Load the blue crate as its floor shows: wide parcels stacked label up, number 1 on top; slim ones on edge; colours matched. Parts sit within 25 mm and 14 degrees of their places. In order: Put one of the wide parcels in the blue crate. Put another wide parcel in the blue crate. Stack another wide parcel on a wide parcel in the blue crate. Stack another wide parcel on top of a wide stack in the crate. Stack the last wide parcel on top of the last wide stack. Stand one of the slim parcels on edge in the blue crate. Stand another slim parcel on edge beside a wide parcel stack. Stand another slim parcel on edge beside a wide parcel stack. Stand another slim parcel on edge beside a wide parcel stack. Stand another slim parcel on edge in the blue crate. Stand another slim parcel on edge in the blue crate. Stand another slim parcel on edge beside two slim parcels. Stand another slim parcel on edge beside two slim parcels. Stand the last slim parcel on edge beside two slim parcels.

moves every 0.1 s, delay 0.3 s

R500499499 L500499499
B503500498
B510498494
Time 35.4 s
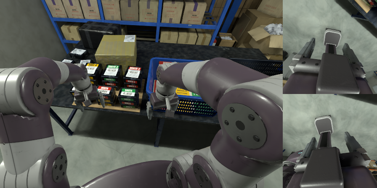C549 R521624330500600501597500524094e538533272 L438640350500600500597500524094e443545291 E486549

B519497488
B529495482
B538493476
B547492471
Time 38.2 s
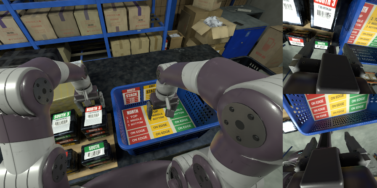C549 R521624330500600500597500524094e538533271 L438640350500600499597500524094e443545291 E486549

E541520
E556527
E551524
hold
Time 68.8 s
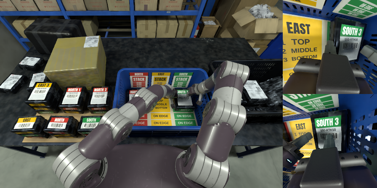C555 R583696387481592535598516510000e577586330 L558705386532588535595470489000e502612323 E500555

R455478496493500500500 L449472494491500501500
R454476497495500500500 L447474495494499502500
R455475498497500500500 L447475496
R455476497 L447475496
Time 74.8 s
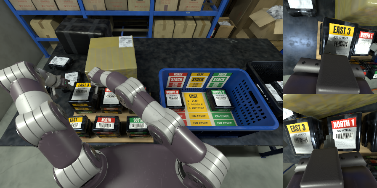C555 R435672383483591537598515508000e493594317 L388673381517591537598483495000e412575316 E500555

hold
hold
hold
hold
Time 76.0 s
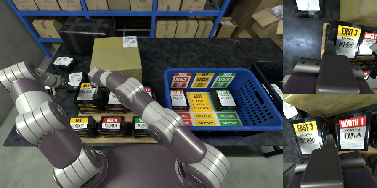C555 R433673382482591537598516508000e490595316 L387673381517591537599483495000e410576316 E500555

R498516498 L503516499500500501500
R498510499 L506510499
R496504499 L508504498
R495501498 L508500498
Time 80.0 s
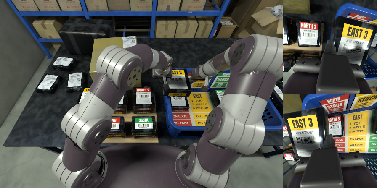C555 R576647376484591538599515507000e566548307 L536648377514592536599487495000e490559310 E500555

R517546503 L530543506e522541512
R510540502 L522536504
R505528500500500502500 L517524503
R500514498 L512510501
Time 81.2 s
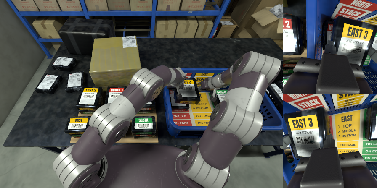C555 R594672379484591538599515506000e579567317 L553673380515592536599486494000e503583317 E500555

B500494500
B500493500
R494500497 B500492500
B500491500
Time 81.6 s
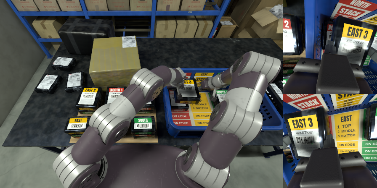C555 R594672380484591538599514506000e580567318 L554673380515592536599486494000e503583317 E500555

B500490500
B500490500
B499490500
B499490500
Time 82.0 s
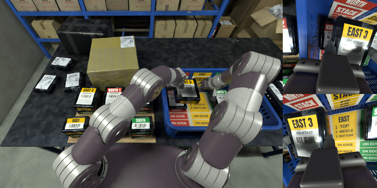C555 R594672379484591538599515506000e580567318 L554673380515592536599486494000e503583317 E500555

B500490500
B500490500
B500491500
B500493500
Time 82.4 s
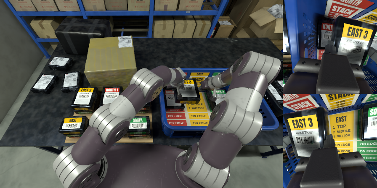C555 R594672379484591538599515506000e579567318 L554673380515592536599486494000e503583317 E500555

B500494500
B500495500
hold
B500499500
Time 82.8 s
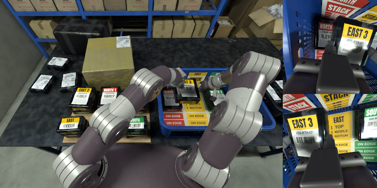C555 R594672379484591538599515506000e579567317 L553673380515592536599486494000e503583317 E500555

B500499500
B500498500
B500497500
B500495500
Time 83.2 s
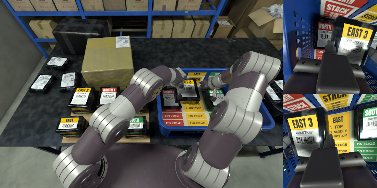C555 R594672379484591538599515506000e579567318 L553673380515592536599486494000e503583317 E500555

B500493500
B500492500
B500492500
B499491500
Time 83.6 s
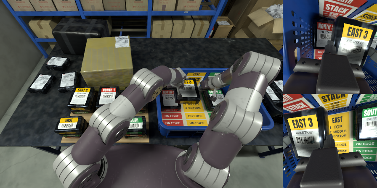C555 R594672379484591538599515506000e580567318 L554673380515592536599486494000e503583317 E500555

B499490500
B500490500
B500490500
L505496500 B500490500
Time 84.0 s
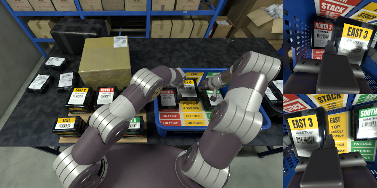C555 R594672379484591538599515506000e580567317 L554673380515592536599486494000e503583316 E500555

B500490500
B500490500
B500491500
B500493500
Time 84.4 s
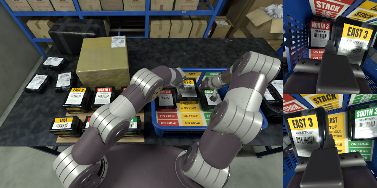C555 R594672379484591538599515506000e579567318 L553673380515592536599486494000e503583317 E500555

B500494500
B500495500
B500497500
hold
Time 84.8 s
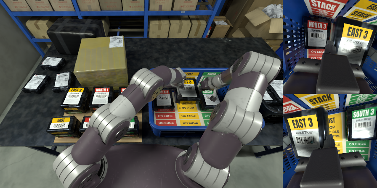C555 R594672379484591538599515506000e579567318 L553673380515592536599486494000e503583317 E500555

B500499500
B500498500
B500496500
B499494500
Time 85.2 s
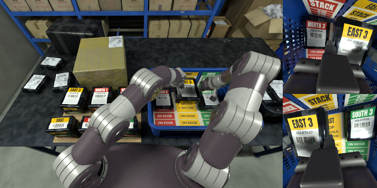C555 R594672379484591538599515506000e579567318 L553673380515592536599486494000e503583317 E500555

B499492500
B500491500
B500490500
B500490500
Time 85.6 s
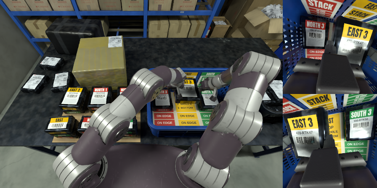C555 R594672379484591538599515506000e580567318 L554673380515592536599486494000e503583316 E500555

B500490500
B500491500
B500492500
B500493500
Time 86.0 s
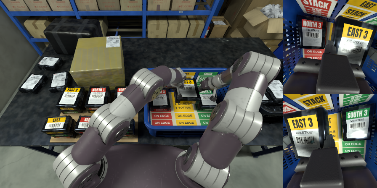C555 R594672379484591538599515506000e579567318 L554673380515592536599486494000e503583317 E500555

B500494500
B500496500
hold
hold
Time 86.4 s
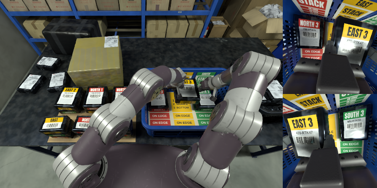C555 R594672379484591538599515506000e579567318 L553673380515592536599486494000e503583317 E500555

hold
R493512500 L505509500
R494527502500498502500 L507524502501499498500
R495540504500497502500 L507536504
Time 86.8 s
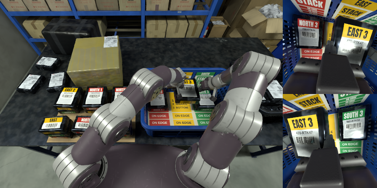C555 R594672379484591538599515506000e579567318 L553673380515592536599486494000e503583317 E500555

R495546505499497502500 L508541505501499497500
R494548505499497502500 L507545505501499497500
R493547504500497502500 L507544506502499497500
R493540505 L507536507
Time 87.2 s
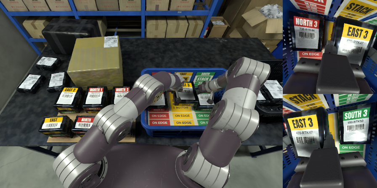C555 R594687382483591537599515508000e582579323 L554688382514592536599487496000e505596319 E500555

R493532506 L507527508502500497500
R493524505 L506518508
R493517502 L506513506
R494510500 L504506504
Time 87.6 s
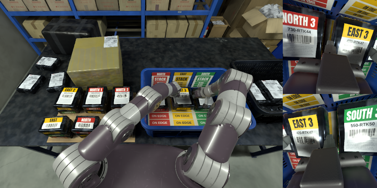C555 R595705386483591537598515509000e584596328 L554706385513592536599487498000e506615321 E500555

R496505499 L503500502
R498502497 L500497500
R499499497 L498497499
R499498498
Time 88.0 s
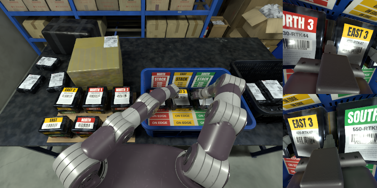C555 R595710387482591537598515510000e585602329 L554711386513592537599486498000e505623321 E500555

R499498499500499500500
hold
hold
R498485498 L499485500
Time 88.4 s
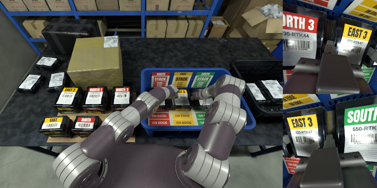C555 R595710387481591537598516510000e585602329 L554711386515592537599485498000e505621321 E500555

R497472498 L498471499
R491462498500500500500 L491460499
R483460497499500499500 L482458498499500500500
R472459498499500498500 L471457497499499501500
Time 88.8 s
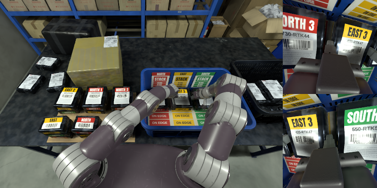C555 R595705387481591537598516510000e584597328 L554706386515591538599485497000e505615321 E500555

R464460498498500497500 L462459496498499502500
R461461497498501496500 L458461497498499502500
R460461498498501496500 L458461497498499502500
R461461497498500497500 L458461496497499503500
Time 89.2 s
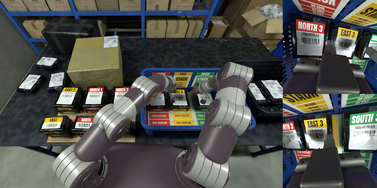C555 R585689387484592535599513510000e576581327 L543689386514592537599486498000e500592323 E500555

R461460497498500497500 L458460496497500503500
R461461497498501497500 L457461496498500503500
R460462498498501497500 L456462496498499503500
R457466498498501496500 L454466496497499503500
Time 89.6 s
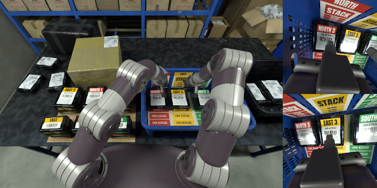C555 R569673386490594533599508508000e563565323 L527673385511593534599488499000e490574321 E500555

R454471497498501496500 L451471497497499503500
R451479497497501496500 L447479497497499503500
R449487498497501495500 L445487496497499504500
R448494498498501495500 L444495495497499504500
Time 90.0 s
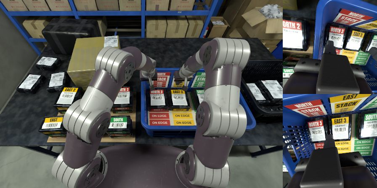C555 R551659385496595531600502506000e550555318 L508659385508595531600492500000e479560317 E500555

R448499497498501495500 L443499496497499504500
R448501497498501496500 L442500496497499503500
R447502497498501496500 L443501495497499503500
R447502497497501496500 L443501495497499504500
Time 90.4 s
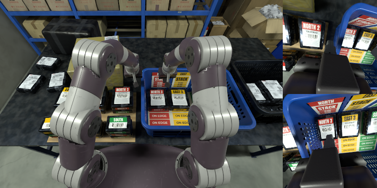C555 R530656385504596528600495505000e537554317 L485656384503596528600496501000e468555316 E500555

R448501497498501496500 L444501495498499504500
R451501498498501496500 L446502496498499504500
R455505498498501496500 L451505496498499504500
R468523498 L464522497498500503500
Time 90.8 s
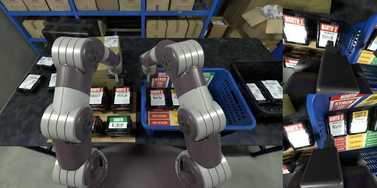C555 R507657384511597524599488504000e523560318 L462657382499597524600500502000e457554316 E500555

R482542498500500499500 L478541498
R490552499500500499500 L487552499499499501500
R493551499 L491551499
R496542498 L494541498500500501500
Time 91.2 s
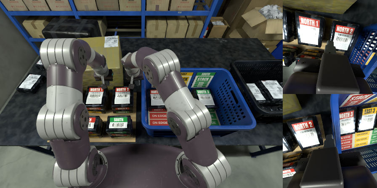C555 R493666383516596522599483503000e513571322 L446667382497598521600503502000e450559321 E500555

R499529498500500501500 L497528498
R501514498 L500514498
R502504498
L501499498
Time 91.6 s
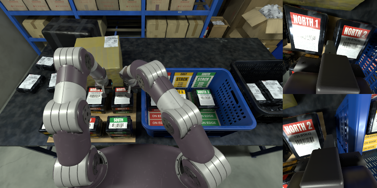C555 R490684383516596521598483503000e508583325 L443685381496598520600504503000e448571328 E500555

hold
R501501500 L501501499
R500509500 L502509500500500501500
R500518499500499499500 L503517499500500502500
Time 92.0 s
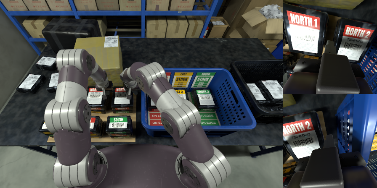C555 R490685383516596521599483503000e508584326 L443686381496598521600504503000e448571329 E500555

R500523499 L503522499
R500523499501500500500 L502522500
R498517499 L503517499
R497511498 L505511499
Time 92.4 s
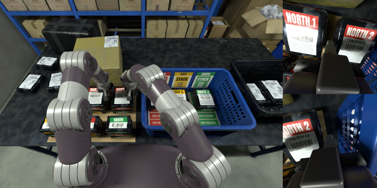C555 R490692383517596521598482503000e507590327 L444692381494598521600506503000e449577331 E500555

R495505498 L507505498
R494501499 L507500499
L505498500
hold
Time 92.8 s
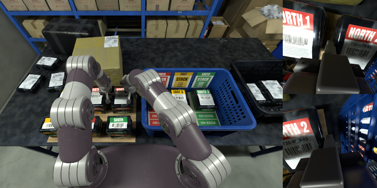C555 R488698383517596522598482503000e506595327 L445698381494598521600506503000e450581333 E500555

hold
R499484493 L503484493
R499469488e500484496 L505469488e502470491
R501454489 L508455489
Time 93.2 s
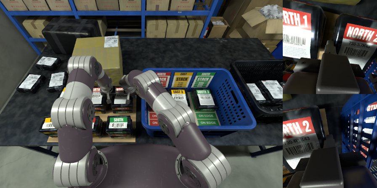C555 R487698383517596522598482503000e505595328 L446698381494598521600506503000e450581333 E500555

R504446492 L512448492
R507443497 L515444496
R509444500 L517445499
R511444501 L520445501
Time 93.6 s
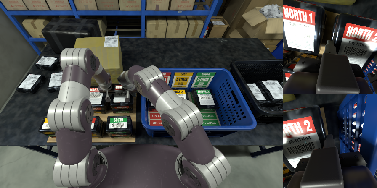C555 R488682379517596522598482503000e508581322 L448682378493598521600506503000e452566327 E500555

R514445500e514460491 L523447500e506485486
R522451500e507475495 L531452500e513479479
R531459500500500501500e523470491 L540460500e509489490
R542474500e514483495 L551476501e521494492
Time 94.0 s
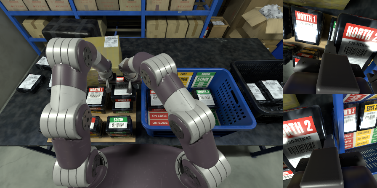C555 R494660379517596522598482503000e514565317 L454660378493598520600507503000e455554316 E500555

R549487500e527481497 L558488502e514499499
R552496500500500501500 L561496502500502498500e527507503
R552496501500501501500 L561497503
R552497500 L561498502
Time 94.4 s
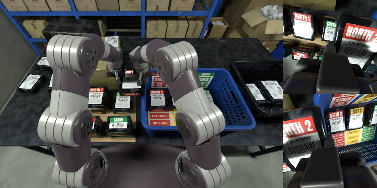C555 R512650380517596521598482502000e525556315 L472650379492598520600507503000e464551312 E500555

R551499500 L560499502
R547508499 L556507501
R541519500 L551519502
R531533501 L541533504
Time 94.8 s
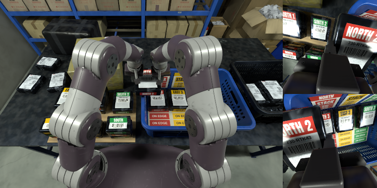C555 R535650381517596521598482501000e536552314 L495650380492598520600508502000e475556314 E500555

R522544502 L531543505
R517549503 L526548506501501497500
R516549503 L525548507
R515548504501500501500 L525547506
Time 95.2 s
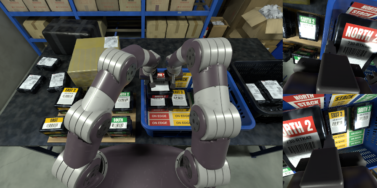C555 R550663382517596521598482501000e543559321 L510664381492598520600508502000e485568320 E500555

R514546503 L524545506502501498500
R511538502 L521536505
R507527501 L516525503
R501512500 L510511502
